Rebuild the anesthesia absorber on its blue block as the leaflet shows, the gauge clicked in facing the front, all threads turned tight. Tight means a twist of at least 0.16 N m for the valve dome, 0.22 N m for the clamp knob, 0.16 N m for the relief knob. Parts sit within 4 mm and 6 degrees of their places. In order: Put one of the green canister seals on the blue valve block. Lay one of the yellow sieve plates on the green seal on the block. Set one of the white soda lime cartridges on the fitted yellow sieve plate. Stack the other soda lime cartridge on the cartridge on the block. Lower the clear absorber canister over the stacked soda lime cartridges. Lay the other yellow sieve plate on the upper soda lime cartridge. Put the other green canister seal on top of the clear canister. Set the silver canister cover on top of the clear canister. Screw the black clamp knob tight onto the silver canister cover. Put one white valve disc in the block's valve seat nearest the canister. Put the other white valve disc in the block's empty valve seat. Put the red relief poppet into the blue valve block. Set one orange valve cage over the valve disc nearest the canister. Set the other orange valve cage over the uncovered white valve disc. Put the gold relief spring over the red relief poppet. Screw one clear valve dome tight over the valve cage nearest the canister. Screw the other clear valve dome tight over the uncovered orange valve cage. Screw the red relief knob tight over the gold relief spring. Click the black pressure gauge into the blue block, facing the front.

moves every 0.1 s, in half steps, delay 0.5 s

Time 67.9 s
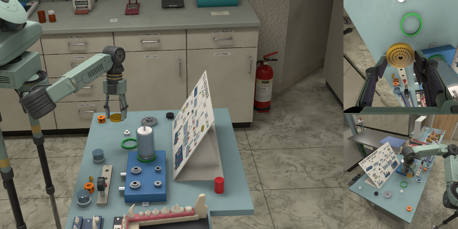C531 R436732648498597476599498483055e376690598

R565476431497476498500
R556494442498476499500
R535514464498482499500
R516524485498490499500
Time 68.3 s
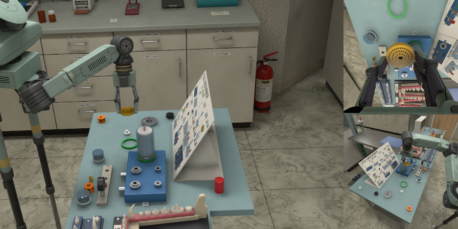C531 R450716632503597477600498506055e376686601

R505520496
hold
hold
hold
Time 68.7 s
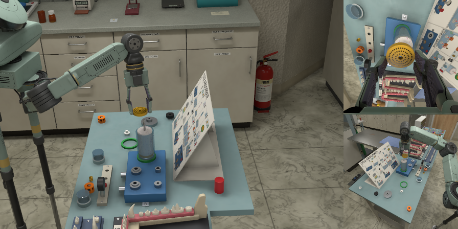C531 R463710618507597477597498523055e381687603

R500502500
R502506501
R502510501
R502510501
